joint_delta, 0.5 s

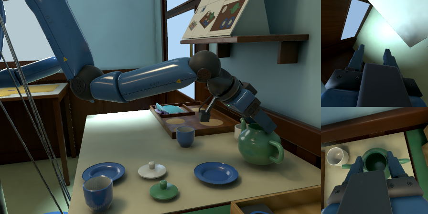R joints 58 16 88 24 -65 -33, 464 -674 877, 64 -33 -69, -46 -89 0, 61. L joints -11 -22 128 -6 -73 -79, 413 175 844, 55 0 -83, -83 0 -55, 50. Torso joints 665. Base. Camera -141 -984 1088, 63 74 -24, 76 -65 -3

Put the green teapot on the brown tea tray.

R392463641416435635490 L500499500500501500500 B500500500
